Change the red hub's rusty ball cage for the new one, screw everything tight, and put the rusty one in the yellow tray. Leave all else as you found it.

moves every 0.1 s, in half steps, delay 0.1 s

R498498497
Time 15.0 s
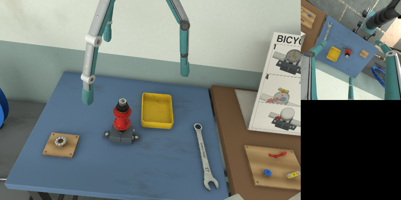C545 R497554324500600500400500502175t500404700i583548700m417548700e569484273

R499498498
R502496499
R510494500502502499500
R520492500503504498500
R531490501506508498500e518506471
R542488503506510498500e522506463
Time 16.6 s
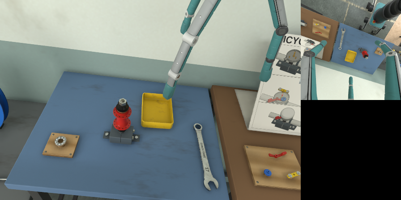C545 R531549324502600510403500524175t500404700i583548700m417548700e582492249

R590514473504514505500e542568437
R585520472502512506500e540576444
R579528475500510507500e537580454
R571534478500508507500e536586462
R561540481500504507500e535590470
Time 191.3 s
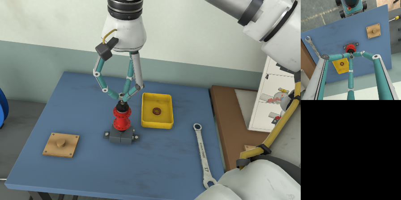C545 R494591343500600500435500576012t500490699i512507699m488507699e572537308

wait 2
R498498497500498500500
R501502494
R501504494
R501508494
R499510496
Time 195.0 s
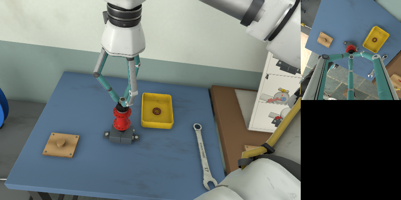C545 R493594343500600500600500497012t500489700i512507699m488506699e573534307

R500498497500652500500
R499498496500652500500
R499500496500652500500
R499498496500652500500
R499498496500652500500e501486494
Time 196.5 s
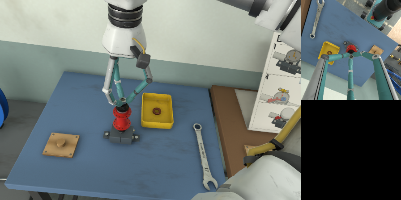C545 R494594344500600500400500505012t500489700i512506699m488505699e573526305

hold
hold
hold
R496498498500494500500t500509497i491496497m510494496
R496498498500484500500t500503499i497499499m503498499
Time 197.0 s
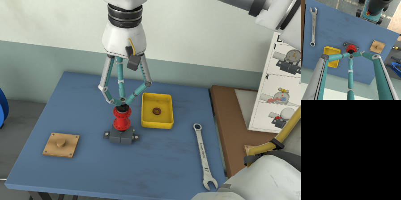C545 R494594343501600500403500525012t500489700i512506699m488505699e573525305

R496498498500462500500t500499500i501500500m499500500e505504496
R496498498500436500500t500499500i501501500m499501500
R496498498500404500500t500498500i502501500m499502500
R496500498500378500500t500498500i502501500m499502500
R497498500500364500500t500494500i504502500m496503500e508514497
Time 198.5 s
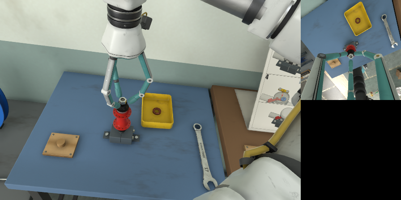C545 R493595343500600500558500419026t500481699i517509699m483509699e573532307

R498498497500354500500
R496498498500354500500e503514500
R496498498500354500500
R498498497500354500500
R499498498500354500500
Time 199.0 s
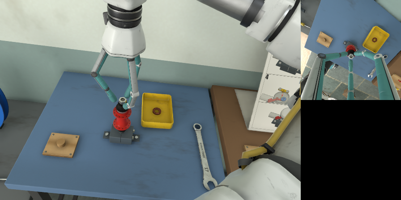C545 R493594343500600500600500508026t500481699i517509699m483509699e573534307

R499498498500354500500e502510499
R499498498502356499500
R498496497502356499500
R498498497502356499500
R499498498499354498500e504514499
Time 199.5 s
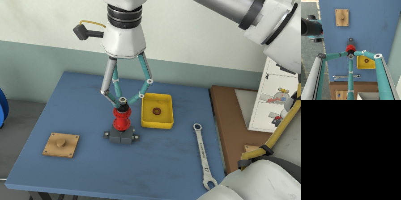C545 R493594343500600501544499590026t500481699i517509699m483509699e573537307

R497498500499358498500
R496498498499376498500
R496498498500404500500
R498498497500440500500
R499496498500470500500
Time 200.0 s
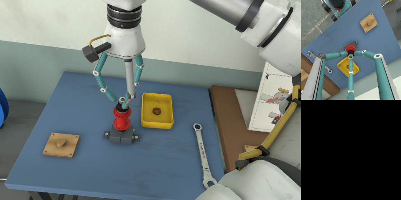C545 R493595343500600500459500591026t500481699i517509699m483509699e572539308

hold
hold
hold
hold
R498498497500506500500t500504500i496498500m504498500
R498498497500516500500
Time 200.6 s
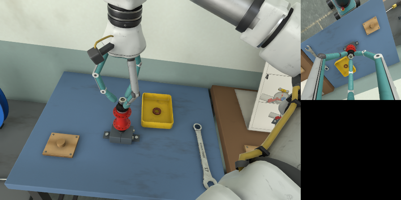C545 R493594343500600500452500588026t500481699i517509699m483509699e573539308

R498498497500538500500t500504500m504498500e505494494
R499498498500562500500t500504500i496498500m504498500
R499498498500594500500t500504500m504498500
R499498498500620500500t500504500i496498500m500499500
R498498497500636500500t500502499i497499499m503497499e507492492
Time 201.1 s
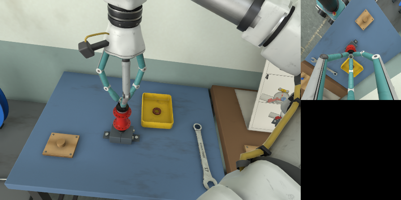C545 R494594343500600500489500599015t500487700i512506700m488508700e573538308

R496498498500642500500t500506497i491496496m508494496
R496498498502644499500t500509497i487494495m513492495
R497498500502646499500t500507498i490496496m509494496e505490494
R499498498502646499500t500507498i489495496m510493496
R499498498501646502500t500508497i488494495m512492495
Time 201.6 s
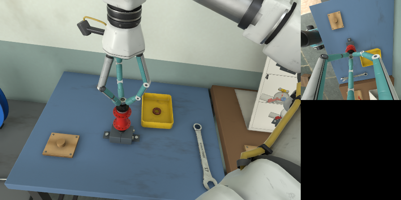C545 R493595343500600500578500562013t500488699i511506699m489507699e573536308

R499498498501644502500t500509497i486494495m513492495e505488491
R498498497501644502500
R498496497500646500500
R498498497500646500500
R498498497500646500500
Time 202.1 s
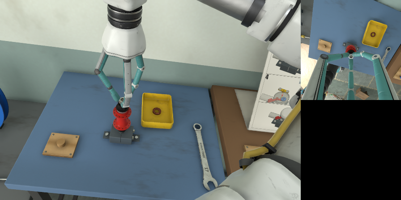C545 R493595344500600500594500465013t500488699i511506699m489507699e573534307

R498498497500644500500e502486493
R498498497500644500500
R498496497500646500500
R498498497500646500500
R498498497500646500500e507492492
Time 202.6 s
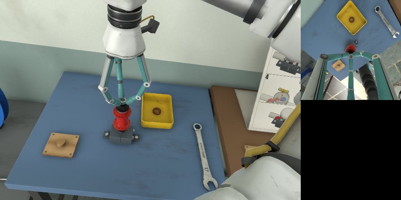C545 R493595344500600500518500402013t500488699i512506699m489506699e573531306

R498498497500644500500
R498498497500644500500
R498496497500646500500e504486492
R498498497500646500500
R498498497500646500500
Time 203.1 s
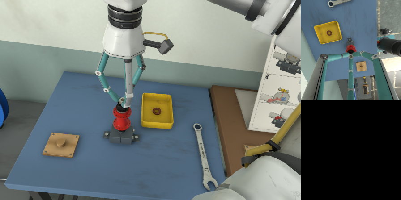C545 R494595344500600500425500434013t500488699i511506699m489506699e573529306

R498498497500642500500
R496498498500622500500e505490494
R496498498500596500500
R496498498500560500500
hold
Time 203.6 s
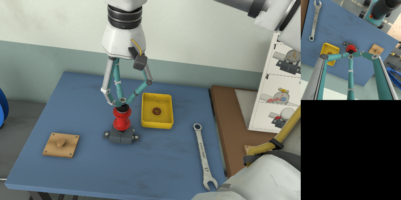C545 R494595343500600500401500515012t500488699i511506699m489506699e573526305

hold
hold
hold
R498496497500496500500t500507497i490496496m510495496
R498496497500486500500t500503499i497499499m503498499
R498498497500462500500t500499500i501500500m499500500
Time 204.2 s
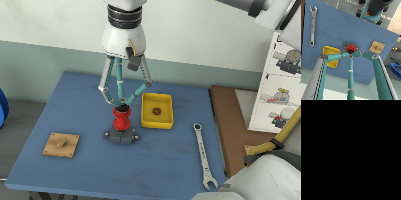C545 R494595343500600500403500522013t500487699i511506699m489506699e573526305

R498498497502436499500t500499500i501501500m499501500
R496498498502404499500t500498500i502501500m499501500
R497496500502378499500t500498500i502501500m499502500e504512499
R497498500500362500500t500496500i503502500m498502500
R499498498500354500500
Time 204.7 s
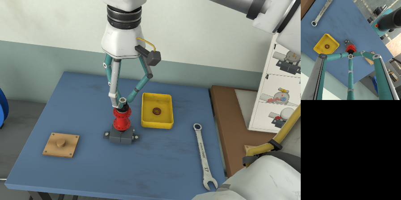C545 R493595343500600500406500465019t500484699i513508699m486508700e573527305

R499498498500352500500i502501500m498501500e504516499
R499498498500352500500
R498498497502352499500i501501500m499501500
R498498497502352499500
R498498497502352499500e504514499
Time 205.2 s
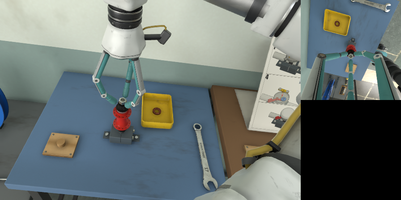C545 R493595343500600500483500401025t500481699i516509699m484509700e573530306

R499498498500352497500
R499496498499352498500
R497496500499352498500e504510499
R496498498500352500500
R498498497500352500500
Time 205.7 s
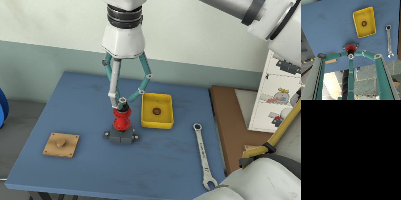C545 R493595343500600500570500429025t500481699i516510699m483510700e573533307

R498498497500350500500
R499498498500350500500
R499498498500352500500e503510498
R499498498500352500500
R499498498502352499500
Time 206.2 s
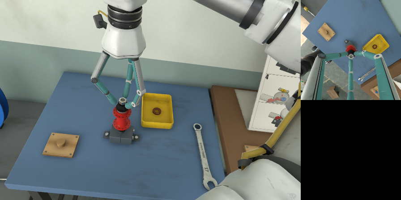C545 R493595343500600500593500536025t500481699i516510699m483510700e573536307

R498498497502352499500
R496498498500352500500
R496498498499352498500e503510500
R496498498499352498500
R499498498500354500500
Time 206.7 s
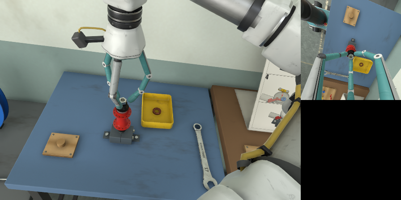C545 R493595343500600500515500599025t500481699i516510699m483510700e573538308

R499496498500374500500
R499498498500402500500
R499498498502440499500
hold
R498498497
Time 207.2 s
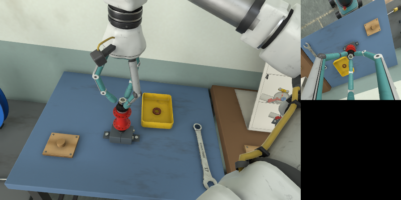C545 R493595344500600500444500583025t500481699i516510699m483510700e573540308

hold
hold
R498498497500504500500t500504501i497498501m505497500
R499498498500514500500
R499498498500538500500t500504500i496498500m505497500e504496495
R497498500500564500500t500506500i495497500m505497500
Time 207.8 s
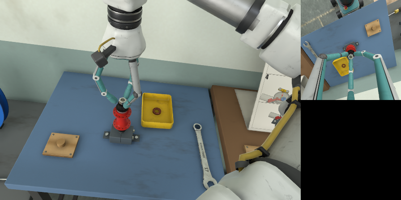C545 R493595343500600501445499583019t500484700i514508700m487508700e573540308

R496496498500596500500t500506500i495497500m501500500
R498496497500622500500t500501500i499499500e504492495
R498498497500638500500t500504498i494497497m507495497
R499498498500646500500t500508496i489495495m513491495e508490491
R499498498500648500500t500509496i488496495m512491495
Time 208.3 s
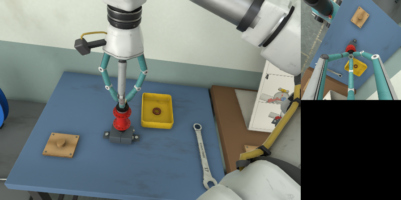C545 R494595343500600500508500600015t500487700i512506700m488508700e573538308

R497498500501648502500
R496498498501648502500t500509497i486495495m512491495e507492492
R498496497501648502500t500510497i486495495m513490494
R498496497500648500500t500511497i485494495m515490494
R498496497500648500500e502486493
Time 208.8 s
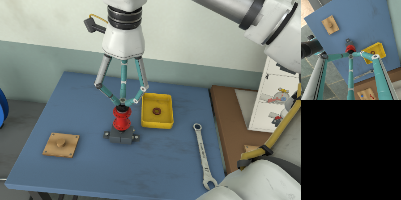C545 R493595343500600500590500543013t500488699i511506699m489507700e573536307

R498496497500648500500t500510497i486495495m513490495
R498496497500648500500t500507498i489497496m510492496
R498498497500648500500
R498498497500648500500t500508497i488496495e502486493
R498498497500648500500t500508497i489497496
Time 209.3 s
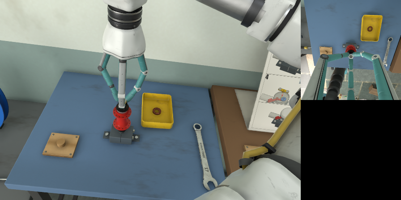C545 R493595344500600500582500443013t500487700i511506700m489507700e573533307

R498496497500648500500t500509497i487496496m511491495
R498498497500648500500t500508498i489497497m510492496
R498498497500648500500t500509497i487496496m511492495
R498496497502648499500t500510497i486496495m513491495e501484494
R498496497500650500500t500511496i485495494m514490494
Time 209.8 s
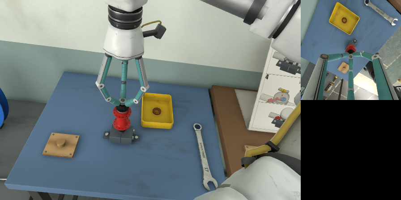C545 R494595343500600500491500400013t500487700i511506700m489506700e573531306

R496496498500650500500
R496498498500648500500m515491494
R496498498500648500500e502486496
R496496498500644500500
R496496498500626500500
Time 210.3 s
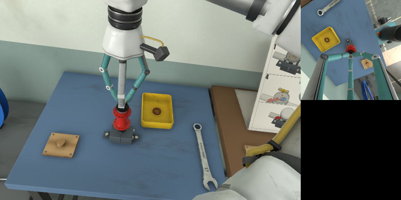C545 R494595343500600500409500458012t500487699i510506699m489506700e573528305

R498496497500598500500
R499496498500562500500
hold
hold
hold
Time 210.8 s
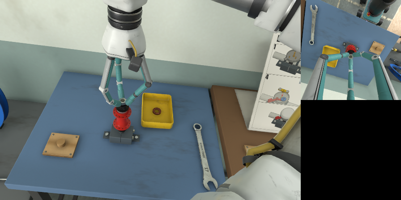C545 R494595343500600500402500522012t500488699i510506699m489506700e573526305

hold
R496496498500494500500t500508497i490495496m511493495
R496496498500484500500t500503499i496498499m504498499
R496496498500462500500t500499500i501500500m499500500
R498496497500438500500t500499500i501501500m499501500
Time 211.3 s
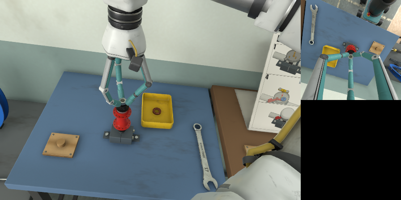C545 R493595343500600500402500518014t500487699i511507699m488506700e573526305

R499498498502404499500t500498500i502501500m499502500e503508500
R499498498502378499500t500498500i502501500m499502500
R499498498502362499500t500495500i504502500m496503500
R498498497500356500500i504502500
R499498498500354500500t500498500m498502499e503516500
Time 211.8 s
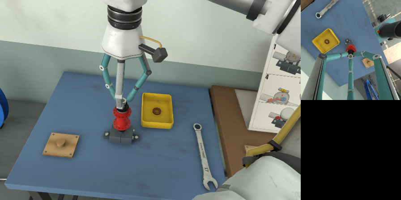C545 R493595343500600500415500447023t500482699i515509700m484509700e573528305

R498498497499352498500
R496498498500352500500
R496498498500352500500e504512499
R497498500500352500500
R499498498502352499500
